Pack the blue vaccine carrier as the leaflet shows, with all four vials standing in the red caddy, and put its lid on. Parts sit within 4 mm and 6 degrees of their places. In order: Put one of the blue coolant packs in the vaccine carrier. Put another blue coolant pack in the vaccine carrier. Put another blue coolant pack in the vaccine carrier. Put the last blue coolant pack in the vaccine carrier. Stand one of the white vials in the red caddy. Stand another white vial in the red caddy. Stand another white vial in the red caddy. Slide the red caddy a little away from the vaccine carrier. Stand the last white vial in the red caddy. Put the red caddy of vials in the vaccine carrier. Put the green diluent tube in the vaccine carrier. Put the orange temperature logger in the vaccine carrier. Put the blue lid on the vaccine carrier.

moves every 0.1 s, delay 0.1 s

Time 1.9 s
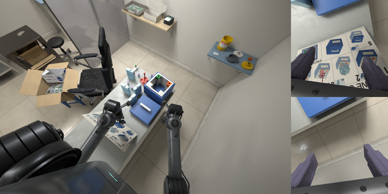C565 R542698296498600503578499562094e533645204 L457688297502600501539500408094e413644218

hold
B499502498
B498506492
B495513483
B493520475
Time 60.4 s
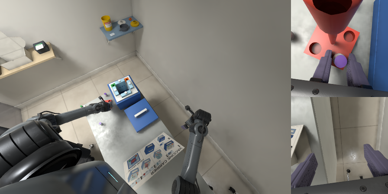C565 R575698289498600503578499563094e539645205 L406741340483590539591499542032e374626273

L501475492
L499474482499501500500
L496476470e477478489
L492482460498500499500
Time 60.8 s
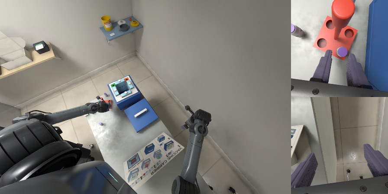C565 R575698289498600503578499563094e539645205 L406730334483591539591500541032e367619272

L490489454498500499516
L489494452
L488498451498500500500
L488502452498501499500
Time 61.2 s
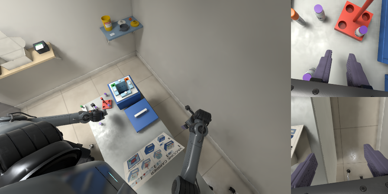C565 R575697289498600503578500563094e539645205 L402725314484592537591500541036e358608267

L488504455498501499500e492489489
L490506462
L492507470
L494508481
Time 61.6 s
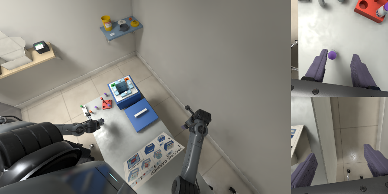C565 R575698289498600503578500563094e539645205 L397727296485593535592500540048e354603263

L496507489
L499505496
L500502499
hold
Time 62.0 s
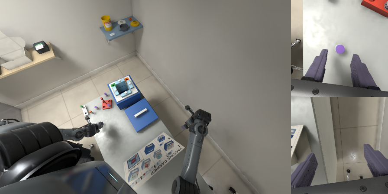C565 R575697289498600503578499563094e539645205 L396730292485593535592500540048e355605260

hold
L499504503
L498508506
L496511509499500500500
L495513510
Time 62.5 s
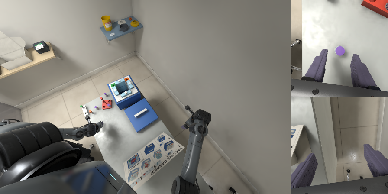C565 R575697289498600503578499563094e539645205 L396731293485593535591500540048e355606260

L497513509
L499512504
L499514501
L499516500
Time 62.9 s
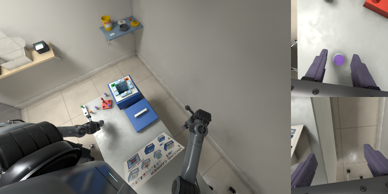C565 R575697289498600503578499563094e539645205 L394738297485593534592500540048e358611259

L501512501
L501507500
L500503500
hold
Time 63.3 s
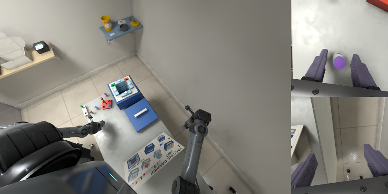C565 R575697289498600503578499563094e539645205 L394742297485593534592500540048e360614258

hold
L500500500500500500471
L499501500
hold
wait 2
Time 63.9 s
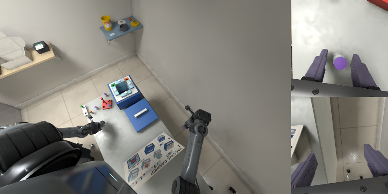C565 R575697289498600503578499563094e539645205 L394743297485593534592500540048e360614258

hold
hold
hold
hold
L500500500500500500494
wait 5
L501494500501499500500
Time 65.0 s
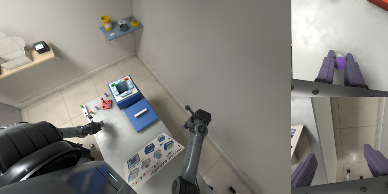C565 R575697289498600503578499563094e539645205 L394743297485593534592500540023e360614258

L501487500
L500479501
L499473504
L500473514500501500500
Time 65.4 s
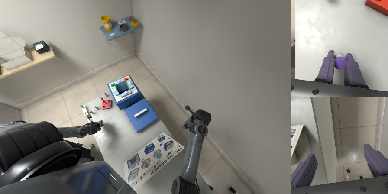C565 R575697289498600503578499563094e539645205 L394736297485593534591500541023e356608261

L500476526500502500500
L500481539500506500500e497484520
L499487547500510500500
L499494550500512500500
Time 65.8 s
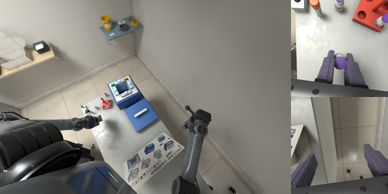C565 R575697289498600503578499563094e539645205 L394727307486593535593500537023e354601267

L500499550500512500500
L500505547500510500500
L500511543500508500500
L500516531
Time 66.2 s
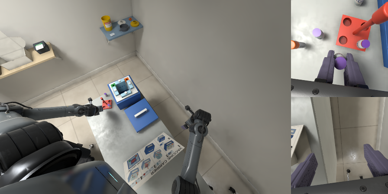C565 R575698289498600503578499563094e539645205 L394726329492593537598500521023e357601276

L499519518
L500517507
L501511502
L500505501
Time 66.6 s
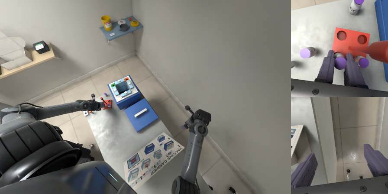C565 R575698289498600503578499563094e539645205 L393734338494593537599500517023e363610277

hold
hold
hold
L500501499
L500503499499500500500
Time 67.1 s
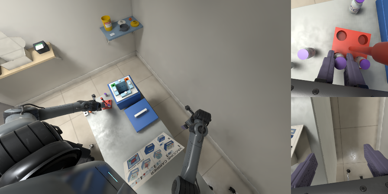C565 R575698289498600503578499563094e539645205 L394735339494593537599500517023e363611277

L499505499
L499506500
L500506501
L501505501
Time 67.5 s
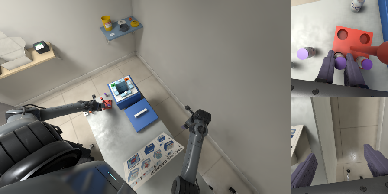C565 R575698289498600503578499563094e539645205 L393737338494593537599500517023e364613277

L500505500
L499506499
L500506499
L500505500
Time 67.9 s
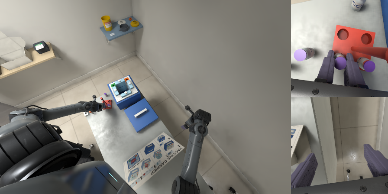C565 R575698289498600503578499563094e539645205 L393740338494593537599500517023e366615276

L500504501
L500503500
hold
L500500500
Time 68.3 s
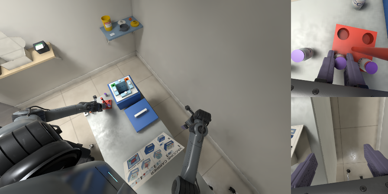C565 R575698289498600503578499563094e539645205 L393742339494593537599500517023e367617276

hold
hold
L500500500500500500510
L500500500500500500509
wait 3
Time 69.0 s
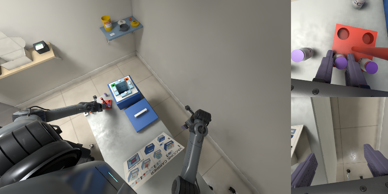C565 R575698289498600503578499563094e539645205 L393742339494593537599500517032e367617276

hold
hold
L500496499
L500489498
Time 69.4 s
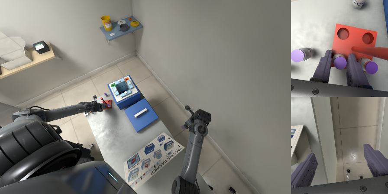C565 R575698289498600503578499563094e539645205 L393742338494593537599500517032e367617276

L499482497500502500500
L498476495500504500500
L494476493501507500500e484473503
L489481493503512500500
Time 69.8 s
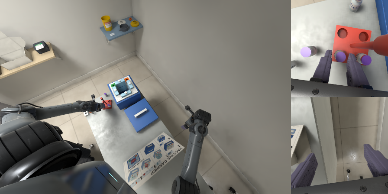C565 R575698289498600503578499563094e539645205 L392732336496593538599500511032e360606278

L484488492503516500500
L480492492503518500516
L478496492504518499500
L477500492504518499500
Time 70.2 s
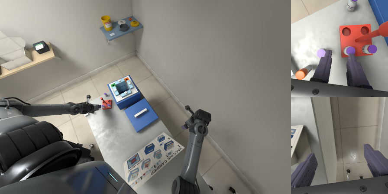C565 R575698289498600503578499563094e539645205 L385728333505591541599500489032e357598280

L479502493503516499500
L482503495503513499500
L486504496502509499500
L490506496501505500500
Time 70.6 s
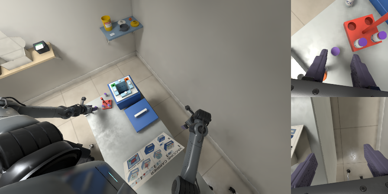C565 R575698289498600503578499563094e539645205 L377729331516589543594499467048e356594279

L494505499501502500500
hold
hold
hold
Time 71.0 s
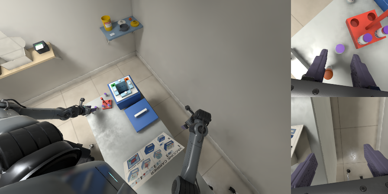C565 R575698289498600503578499563094e539645205 L374730330517588544593500464048e356596278

L501503503
L503507507
L505511510
L505514512
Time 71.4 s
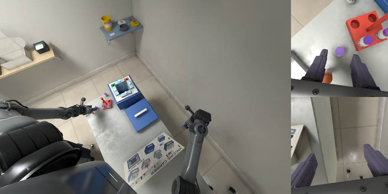C565 R575698289498600503578499563094e539645205 L375732332517588544593500464048e356598277

L504512511
L503510507
L501512503
L500515501
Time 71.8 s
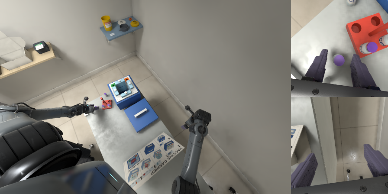C565 R575698289498600503578499563094e539645205 L377738336517588544593500464048e359605277

L500513499
L500508499
hold
hold
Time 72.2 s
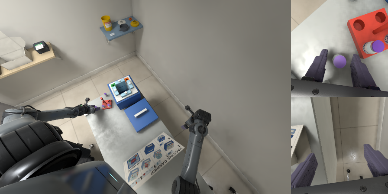C565 R575698289498600503578499563094e539645205 L377742336517588544593500464048e362611276

L500500500500500500471
hold
hold
hold
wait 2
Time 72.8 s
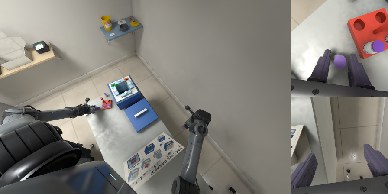C565 R575698289498600503578499563094e539645205 L377742336517588544593500464029e362611275

hold
hold
L499500500500500500494
hold
L500500500
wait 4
L500495500
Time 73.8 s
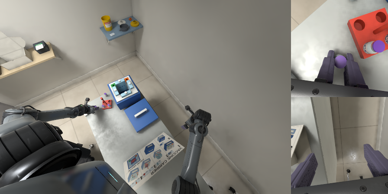C565 R575698289498600503578499563094e539645205 L377742336517588544593500464023e362611275

L500487500500500501500
L500477502
L502471504500502500500
L510473511500506500500
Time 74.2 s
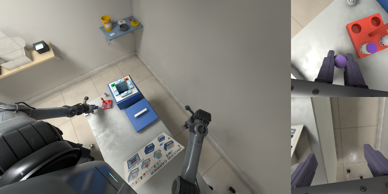C565 R575698289498600503578499563094e539645205 L377733336517588543593501463023e358601279

L520480520500510500500
L527491528500512499500
L529501530500513499500
L524509525500511500500
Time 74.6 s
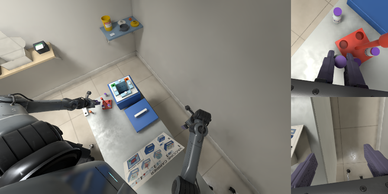C565 R575698289498600503578499563094e539645205 L386728346524588541587500450023e359598284

L517514517500507500500
L508514508500503500500
L502511502
L500506500
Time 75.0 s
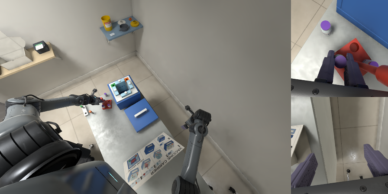C565 R575698289498600503578499563094e539645205 L392734352527588538582500442023e365607286

hold
L500500500
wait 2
L500502500
L500505500
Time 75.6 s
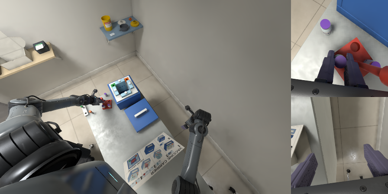C565 R575698289498600503578499563094e539645205 L392735352527588538582500442023e366608286

L500506499
L499505499
L499506500
L500506500
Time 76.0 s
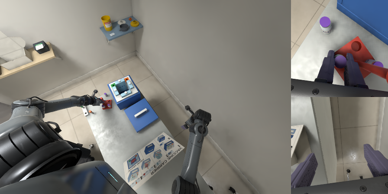C565 R575698289498600503578499563094e539645205 L392737352527588538582500442023e367611286

L501506500
L500505500
L499505500
L500505500
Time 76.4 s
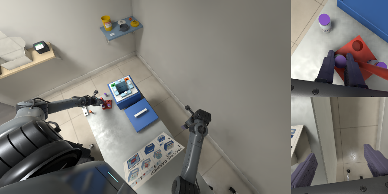C565 R575698289498600503578499563094e539645205 L392740352527588538582500442023e369614285

L500504500
L500502500
hold
hold
L500500500500500500510
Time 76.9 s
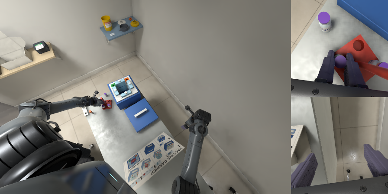C565 R575698289498600503578499563094e539645205 L392741352527588538582500442023e370615285

L500500500500500500509
hold
hold
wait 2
L500498500
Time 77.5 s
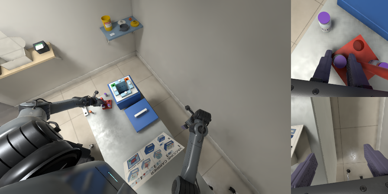C565 R575698289498600503578499563094e539645205 L392741352527588538582500442032e370615285

L499493499
L497485498
L496475497
L496471496499499500500
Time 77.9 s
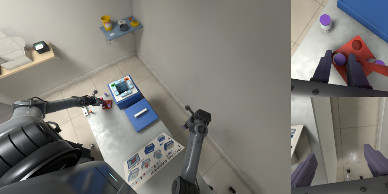C565 R575698289498600503578499563094e539645205 L391737351527588539582500442032e367611285

L495472496499497500500e484469503
L492473492499495501500e485467502
L485471483499493501500e487457509
L484467480499492501514
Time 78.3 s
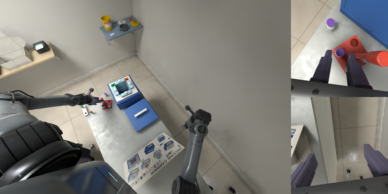C565 R575697289498600503578499563094e539645205 L387722347523589539586500449032e359591288

L491465479499492500500
L504465483498492500500e524447547
Re500499500 L516468490498493500500e529457542
L522473498499493500500e522469526
